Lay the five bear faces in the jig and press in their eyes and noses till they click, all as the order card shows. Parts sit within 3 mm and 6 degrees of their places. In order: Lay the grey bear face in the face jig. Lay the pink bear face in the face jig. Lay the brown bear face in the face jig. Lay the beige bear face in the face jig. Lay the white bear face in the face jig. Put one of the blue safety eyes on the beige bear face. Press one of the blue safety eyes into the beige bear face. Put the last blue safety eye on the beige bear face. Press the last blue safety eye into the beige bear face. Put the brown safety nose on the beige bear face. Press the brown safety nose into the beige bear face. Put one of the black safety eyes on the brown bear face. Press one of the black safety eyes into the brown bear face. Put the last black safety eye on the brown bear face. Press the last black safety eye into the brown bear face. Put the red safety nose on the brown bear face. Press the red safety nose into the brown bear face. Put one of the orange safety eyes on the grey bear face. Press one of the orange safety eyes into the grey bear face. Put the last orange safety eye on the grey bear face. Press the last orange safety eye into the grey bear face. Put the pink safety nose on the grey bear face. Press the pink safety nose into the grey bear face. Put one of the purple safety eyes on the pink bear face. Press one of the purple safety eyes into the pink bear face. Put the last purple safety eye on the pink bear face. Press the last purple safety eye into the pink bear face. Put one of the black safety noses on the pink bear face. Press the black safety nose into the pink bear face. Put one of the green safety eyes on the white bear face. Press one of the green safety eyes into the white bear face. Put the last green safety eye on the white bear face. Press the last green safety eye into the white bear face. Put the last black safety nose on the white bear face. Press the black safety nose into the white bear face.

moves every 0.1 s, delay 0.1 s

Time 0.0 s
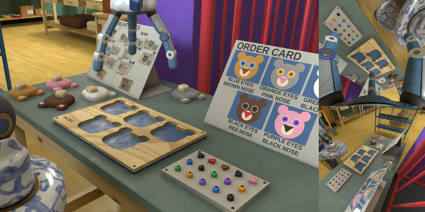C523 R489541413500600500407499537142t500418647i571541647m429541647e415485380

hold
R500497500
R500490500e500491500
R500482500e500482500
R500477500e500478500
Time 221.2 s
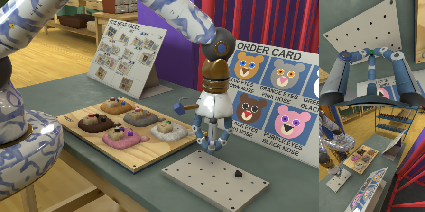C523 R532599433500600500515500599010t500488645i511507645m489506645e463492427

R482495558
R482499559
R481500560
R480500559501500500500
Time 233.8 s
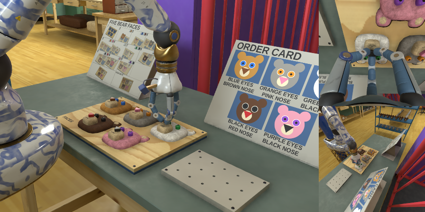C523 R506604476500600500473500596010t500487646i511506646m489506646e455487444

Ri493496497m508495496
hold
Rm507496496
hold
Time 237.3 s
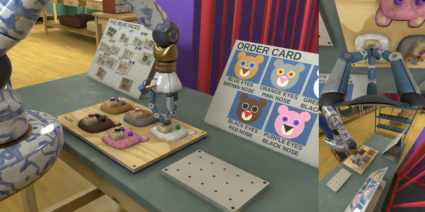C523 R506603476500600500473500596008t500486646i510505645m490506645e454486443

R499475498t500483501i517510501m484509501
R492467493
R484460485
R474458476
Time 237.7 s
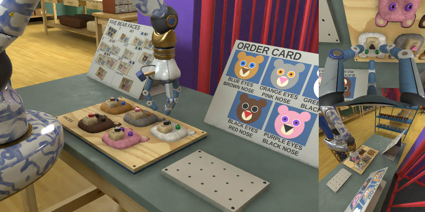C523 R504592474501600500473500596043t500470647i525515646m475515646e448482441

R468461470
R468467470
R472474474
R480483482
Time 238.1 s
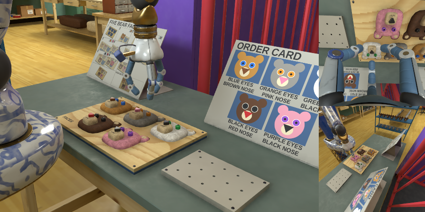C523 R491576462501600501473500596045t500470647i527515646m474515646e429472434

R488490489
R494495494
hold
hold
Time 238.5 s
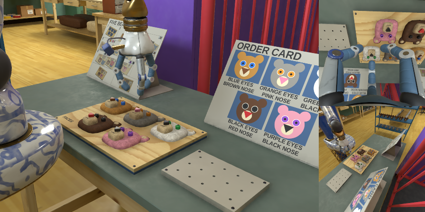C523 R487572458501600500473500596045t500470647i527515646m474515646e420469433

hold
hold
hold
hold
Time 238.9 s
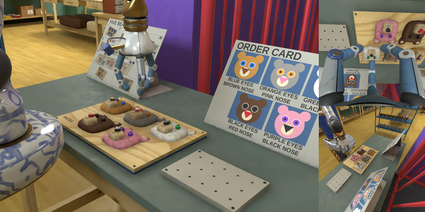C523 R487572458500600500473500596045t500470647i527515646m474515646e420469433

hold
hold
hold
hold
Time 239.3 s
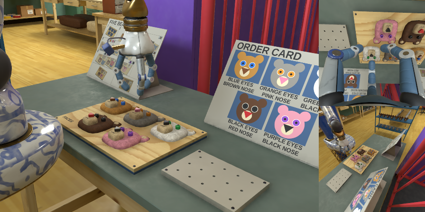C523 R487572458500600500473500596045t500470647i527515646m474515646e420469433

done
